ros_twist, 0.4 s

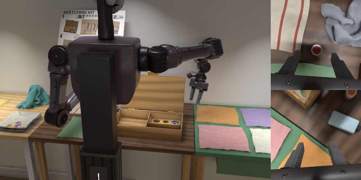R 473 -417 123, -17 19 -97, 76 65 0, 49. L 420 175 93, 31 0 -95, 0 -100 0, 64. Base. Camera -1165 -346 814, 92 16 -36, 17 -99 -1

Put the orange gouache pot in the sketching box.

right_twist: {linear: {x: 0.031, y: 0.085, z: -0.023}, angular: {x: 0.07, y: 0.12, z: 0.71}}
right_gripper: {position: 0.049}
left_twist: {linear: {x: 0.000, y: 0.000, z: 0.000}, angular: {x: 0.00, y: 0.00, z: 0.00}}
left_gripper: {position: 0.064}
cmd_vel: {linear: {x: 0.000, y: 0.000}, angular: {z: 0.000}}
